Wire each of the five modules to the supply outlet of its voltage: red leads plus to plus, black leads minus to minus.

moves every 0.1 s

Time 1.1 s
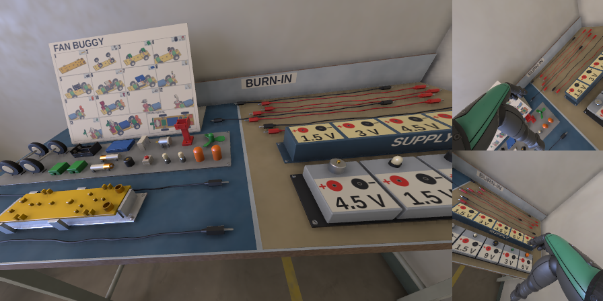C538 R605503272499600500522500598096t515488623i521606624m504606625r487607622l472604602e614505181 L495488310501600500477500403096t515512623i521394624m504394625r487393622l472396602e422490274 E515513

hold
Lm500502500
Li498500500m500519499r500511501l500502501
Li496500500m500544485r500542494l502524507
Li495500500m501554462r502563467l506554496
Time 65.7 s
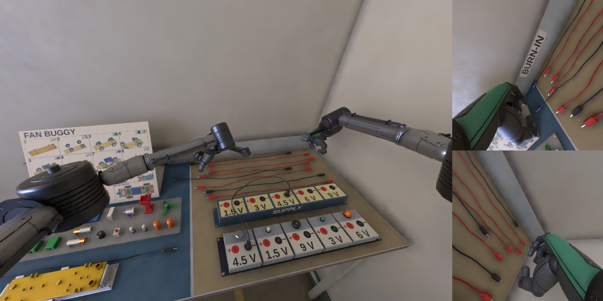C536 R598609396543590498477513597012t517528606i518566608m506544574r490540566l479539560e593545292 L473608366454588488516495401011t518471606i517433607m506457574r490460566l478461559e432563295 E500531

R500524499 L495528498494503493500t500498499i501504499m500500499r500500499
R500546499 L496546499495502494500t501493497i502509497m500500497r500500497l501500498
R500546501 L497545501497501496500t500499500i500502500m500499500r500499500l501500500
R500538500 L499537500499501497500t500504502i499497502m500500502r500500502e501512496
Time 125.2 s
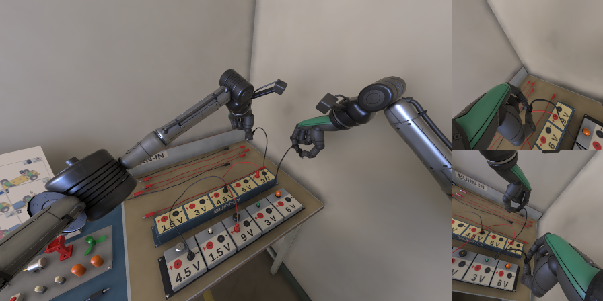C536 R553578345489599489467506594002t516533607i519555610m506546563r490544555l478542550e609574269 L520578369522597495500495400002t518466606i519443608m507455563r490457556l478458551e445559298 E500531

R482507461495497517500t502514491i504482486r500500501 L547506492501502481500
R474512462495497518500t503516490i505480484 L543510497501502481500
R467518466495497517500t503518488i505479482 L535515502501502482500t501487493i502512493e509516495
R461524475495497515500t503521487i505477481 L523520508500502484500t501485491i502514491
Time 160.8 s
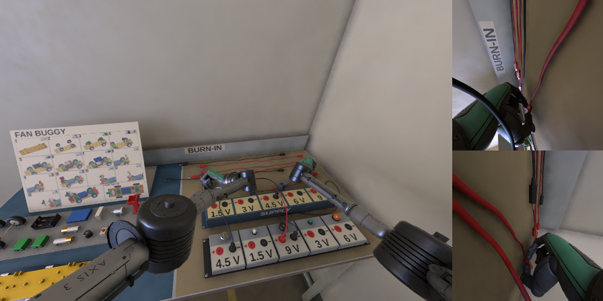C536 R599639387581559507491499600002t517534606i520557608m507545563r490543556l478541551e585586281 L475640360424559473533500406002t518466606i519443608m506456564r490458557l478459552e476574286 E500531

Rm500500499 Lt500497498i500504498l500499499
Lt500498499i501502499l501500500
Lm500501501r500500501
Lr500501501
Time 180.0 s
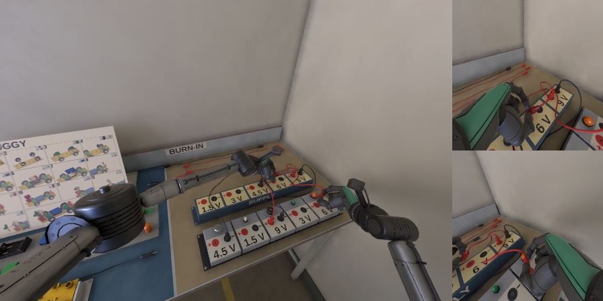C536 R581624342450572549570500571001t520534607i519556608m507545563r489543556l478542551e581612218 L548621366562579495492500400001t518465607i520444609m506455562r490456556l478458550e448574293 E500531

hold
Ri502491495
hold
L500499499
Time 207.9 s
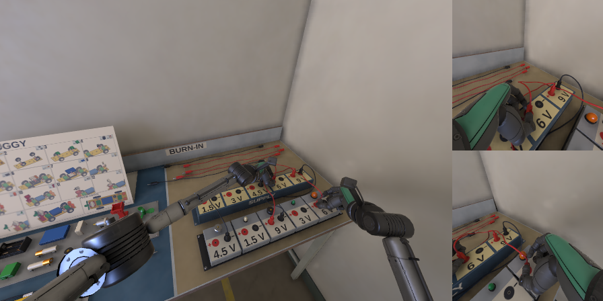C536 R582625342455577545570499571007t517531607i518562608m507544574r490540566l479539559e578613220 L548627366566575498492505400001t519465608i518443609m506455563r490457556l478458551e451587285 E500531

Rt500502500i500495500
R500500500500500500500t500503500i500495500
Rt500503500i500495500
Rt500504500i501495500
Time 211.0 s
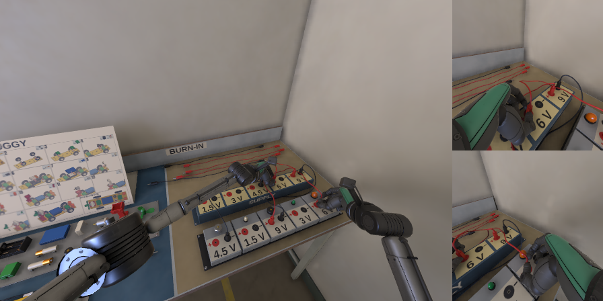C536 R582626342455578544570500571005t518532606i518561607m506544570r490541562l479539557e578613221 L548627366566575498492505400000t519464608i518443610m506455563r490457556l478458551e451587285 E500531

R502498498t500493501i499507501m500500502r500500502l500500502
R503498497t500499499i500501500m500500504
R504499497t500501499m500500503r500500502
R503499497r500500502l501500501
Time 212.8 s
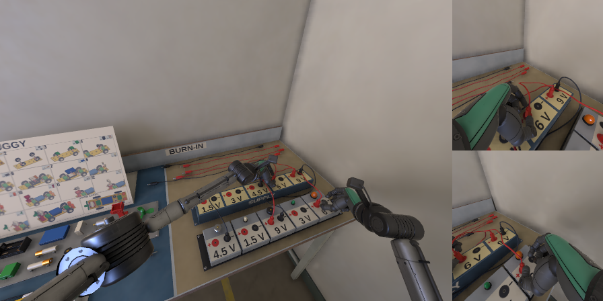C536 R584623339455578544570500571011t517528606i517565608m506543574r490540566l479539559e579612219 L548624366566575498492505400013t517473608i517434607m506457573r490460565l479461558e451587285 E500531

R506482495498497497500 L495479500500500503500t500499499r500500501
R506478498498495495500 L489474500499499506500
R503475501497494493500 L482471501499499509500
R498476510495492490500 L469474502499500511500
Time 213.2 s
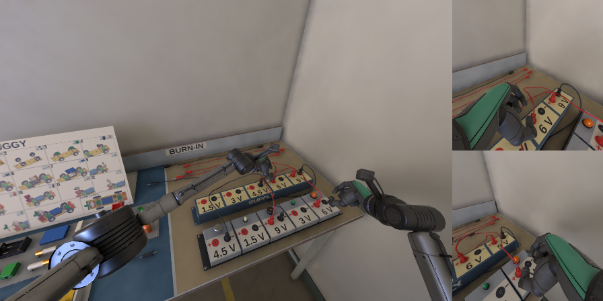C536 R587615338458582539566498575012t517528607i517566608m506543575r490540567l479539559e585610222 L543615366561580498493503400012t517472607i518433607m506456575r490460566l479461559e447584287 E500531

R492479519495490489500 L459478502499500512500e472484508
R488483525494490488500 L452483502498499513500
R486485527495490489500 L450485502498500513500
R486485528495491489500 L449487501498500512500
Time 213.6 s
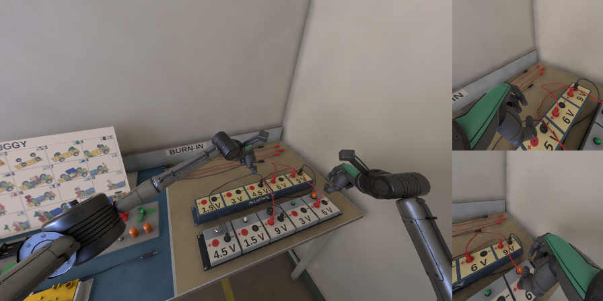C536 R583609347467590528554494584012t517528607i517566608m506543575r490540567l479539559e594606237 L525608367546589497493500400012t517472607i518433607m506456575r490460566l479461559e435578290 E500531

R486485528495491489500 L449486501498500512500
R487485526495491489500 L452486502498500512500
R488487524495491490500 L456488502498500512500e478484502
R490489520496492491500 L463490501499499511500
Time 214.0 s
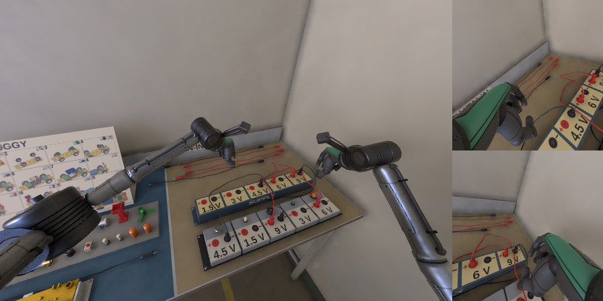C536 R578603356477596519543493590012t517528607i517566608m506543575r490540567l479539559e596600253 L507603367533594495494497400012t517472607i518433607m506456575r490460566l479461559e425573289 E500531

R491491517496492491500 L469491501499499511500
R493492513496492491500 L477493501499500510500
R495494510497493492500 L482494501498500509500
R497497505498496495500 L490497500499500506500
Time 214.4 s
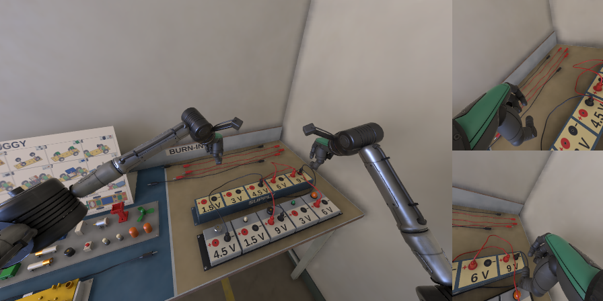C536 R575600363490599510530493595012t517528607i517566608m506543575r490540567l479539559e596595263 L494599367518598494495495400012t517472607i518433607m506456575r490460566l479461559e421569290 E500531

R499499502
L500500499
R500499500
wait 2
B502499504
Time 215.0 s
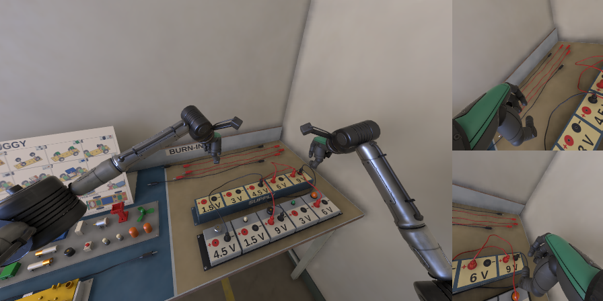C536 R574599363491599509529494595012t517528607i517566608m506543575r490540567l479539559e596594264 L493599367515599494495494400012t517472607i518433607m506456575r490460566l479461559e421568290 E500531

B509495515
B519491530
B527487542
B531486546
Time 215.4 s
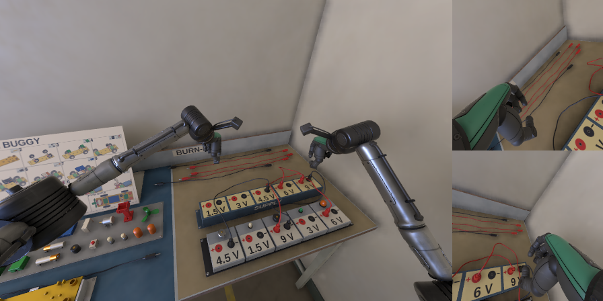C536 R574599363491599510529493595012t517528607i517566608m506543575r490540567l479539559e596594265 L493599367515599494495495400012t517472607i518433607m506456575r490460566l479461559e421568291 E500531

B529486543
B522489534
B511494519
hold
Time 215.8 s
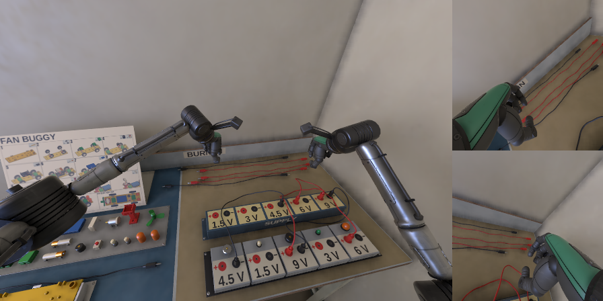C537 R574600363491599509529494595012t517528607i517566608m506543575r490540567l479539559e595594262 L493600366515599493495494400012t517472607i518433607m506456575r490460566l479461559e420568289 E500531

hold
hold
hold
hold
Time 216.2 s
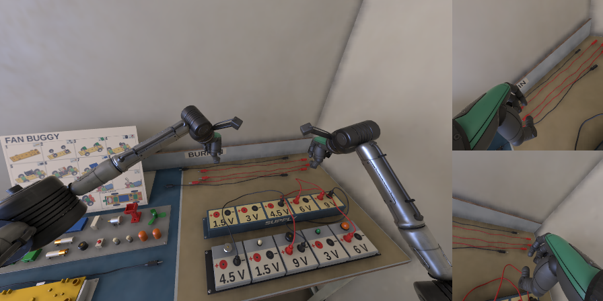C536 R574599363491599510529493595012t517528607i517566608m506543575r490540567l479539559e596594264 L493599367515599494495494400012t517472607i518433607m506456575r490460566l479461559e421568291 E500531

hold
hold
hold
R499502502498497497500 L493502499500500504500
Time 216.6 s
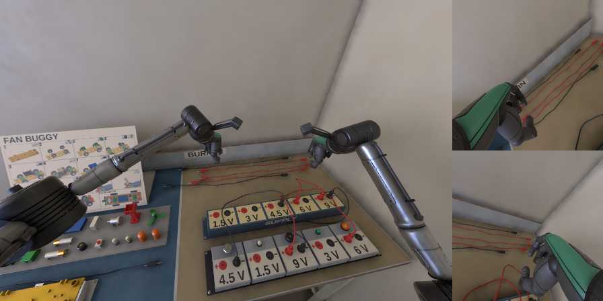C536 R574599363491599510529493595012t517528607i517566608m506543575r490540567l479539559e596594264 L493599367515599494495494400012t517472607i518433607m506456575r490460566l479461559e421568290 E500531

R497506507497494493500 L486506500499500508500
R496509511496493491500 L478509501499499510500
R494510512496493491500 L473510501499499509500
R493510514496492491500 L466510501499500510500
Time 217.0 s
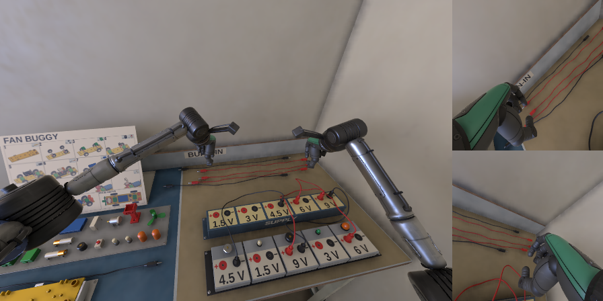C536 R574602366500600505521495598012t517528607i517566608m506543575r490540567l479539559e594592268 L486602367505600493497493400012t517472607i518433607m506456575r490460566l479461559e419568290 E500531

R491510517496491490500 L459510501499500511500
R490510520495491490500 L453510501499499512500
R490511522495491489500 L450511501498499512500
R490514523495490489500 L449514501498499512500e481495491
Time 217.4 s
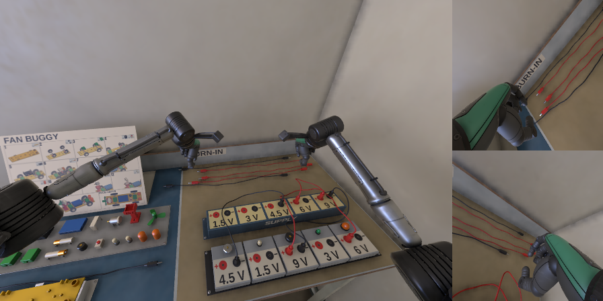C536 R570607374516599498507500600012t517528607i517566608m506543575r490540567l479539559e590588276 L466607367488599490499490400012t517472607i518433607m506456575r490460566l479461559e412567286 E500531

R490518522495490489500 L451518501499500512500e482496491
R490524520496491490500 L454524501499500512500
R492530518496491490500 L460531500499500512500
R494534514496492491500 L468534501499499511500
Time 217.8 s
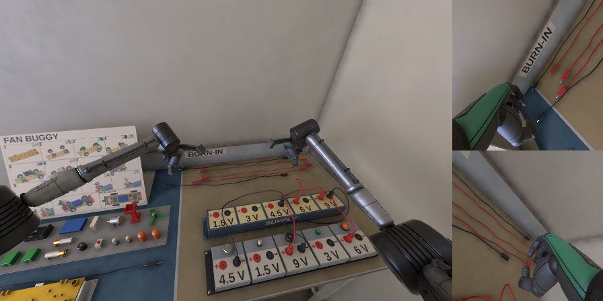C536 R567616383531595495494507600012t517528607i517566608m506543575r490540567l479539559e583585283 L447616367472595488501488401012t517472607i518433607m506456575r490460566l479461559e406567282 E500531

R495534510497492492500 L477534500499499510500
R496531507498494493500 L485530500499500508500
R498527504498495495500 L491526499500500506500
R499522502499497497500 L495521500500500504500
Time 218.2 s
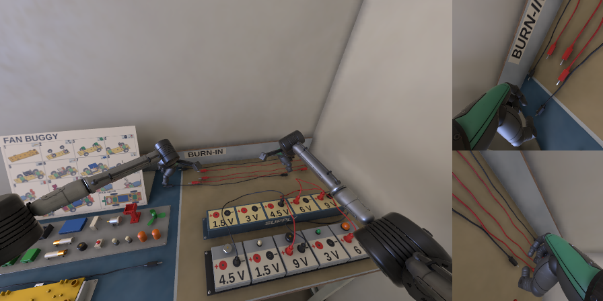C536 R565629386541591494486513598012t517528607i517566608m506543575r490540567l479539559e577585285 L439629367461591487503487401012t517472607i518433607m506456575r490460566l479461559e407571281 E500531

R500517500 L497517500
R499510500 L499510500
R499504500 L500504499
R500501500
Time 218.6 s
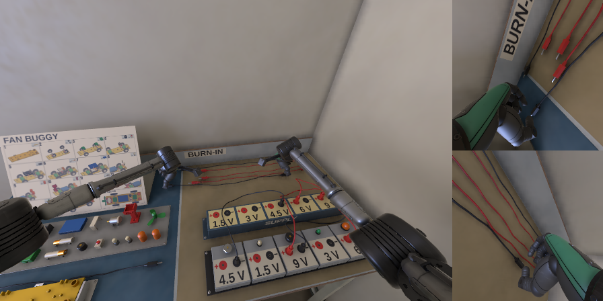C536 R565634386542591495485513598012t517528607i517566608m506543575r490540567l479539559e576585285 L438634367459590486504487401012t517472607i518433607m506456575r490460566l479461559e408572281 E500531

hold
hold
hold
hold
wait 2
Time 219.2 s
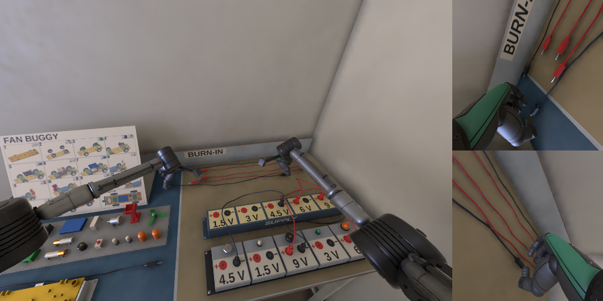C536 R565634386542591495485513598012t517528607i517566608m506543575r490540567l479539559e576585285 L438634367460590486504487401012t517472607i518433607m506456575r490460566l479461559e408572281 E500531

R504504498504501501500 L500505501500497500500
R507510497508502501500 L499511502500495499500
R507513496509501501500 L500514501
R504511496508500501500 L500512500
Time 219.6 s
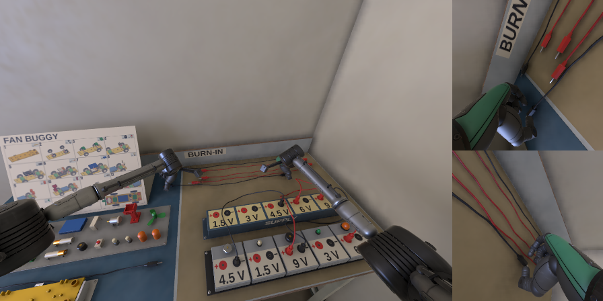C536 R567638385541591503486503599012t517528607i517566608m506543575r490540567l479539559e579589280 L438638367461591485508487401012t517472607i518433607m506456575r490460566l479461559e410574282 E500531

R501507490505500500500 L501509500
R501504482 L501505500e502499502
R502501479498500500500 L501502500
R503502482495500500500 Li500500501
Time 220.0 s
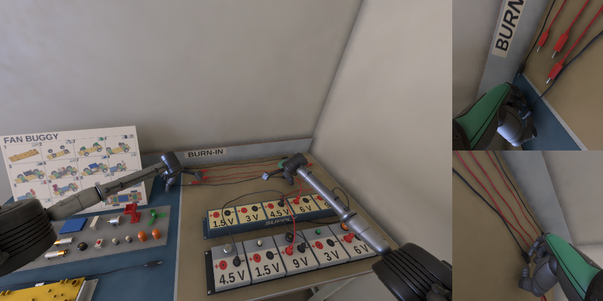C536 R568639379540591504486502599012t517528607i517566608m506543575r490540567l479539559e584593275 L438640368461591485508487401012t517472607i518434607m506456575r490460566l479461559e411574283 E500531

R502502492491500499500
R500502501489500499500 L501501500500500500500
R498502504492500499500
R497502502
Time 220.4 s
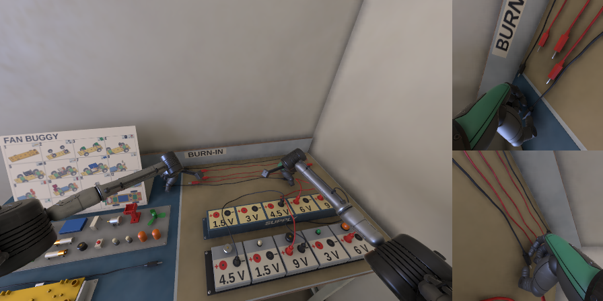C536 R568640378542591494487513598012t517528607i517566608m506543575r490540567l479539559e582591277 L438640368461591485508487401012t517472607i518434607m506456575r490460566l479461559e411574282 E500531

R499501500 L500501499i500500501
hold
hold
Rt500503500i500497500 Lt500497500i500503500
Rt500505500i500495500 Lt500495500i500505500
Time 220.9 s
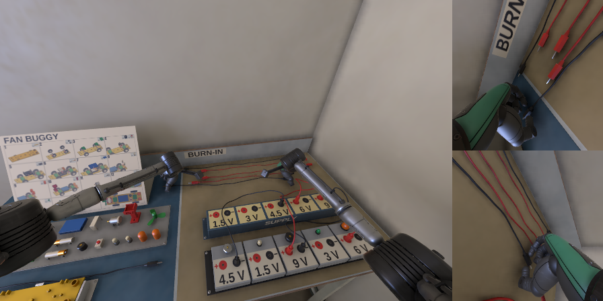C536 R568640378542591494487513598011t517528607i517565608m506543575r490540567l479539559e581591278 L438640368461591485508487401011t517471607i517434608m506456575r490460566l479461559e411574282 E500531

L500501499i501505500
Ri501495500 Li501506500
Rt500502500i501495500 Li501506500
Ri501495500 Lt500499500i500505500
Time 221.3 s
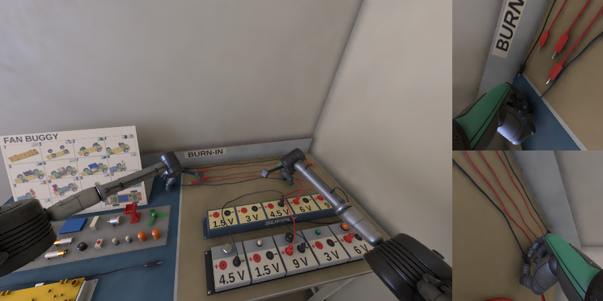C536 R568640378542591494487513598004t517533607i518561608m506543575r490540567l479539559e581591278 L438640368461591485508487401003t517467607i518440608m506456575r490460566l479461559e411574282 E500531

Rt500502500i500494500 Lt500498500i500506500
Rt500500499i500498499m500500499r500500499 Lt500497500i500503500
Rt501503497i501497497m500500497r500500497l500500498 Lt501499498i501503498m500500499
Rt501507496i501494496 Lt501498497i501504497m500500497r500499498l500500498
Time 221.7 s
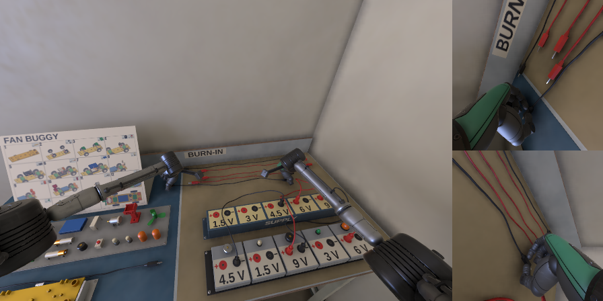C536 R568640378542591494487513598003t517533606i519558607m506544573r490540565l479539559e581591278 L438640368461591485508487401002t517466607i518443609m507456574r490460566l479461559e411574282 E500531

Ri501495497m500500497r500500497l501500497 Lt501497497r500500497
R500499500t501507497i501494498m500500497r500500497 Lt501495498i501506498m500500497l501500497
Rt501504498i500496499m500500497r500500497l501501498 L500500500t500494497i501506497m500500497r500500497
Rt501503499i500498500m500500497r500500497l500500498 Li501507497m500500497r500500497l501499498
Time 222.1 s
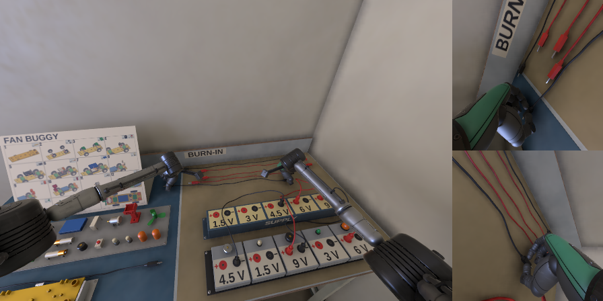C536 R568640378542591494487513598001t517534606i518557607m506544569r490540562l479540556e581591278 L438640367461591485508487401002t518466606i519443608m507456570r490460563l479461556e411574282 E500531

R500499500500500499500m500500497r500500497l500500498 L500500500500500501500t500493497m500500497r500500497l500500498
R500499500501499493500m500500497r500501498l500501498 L501500500500501508500t501492496i501508496m500500497r500500497l500500498
R499500500503498486500t501504498i501496499m500501498 L501501500500502514500
R498501500504498483500 L502501500501502518500t501493496m500500497r499499498l500499498
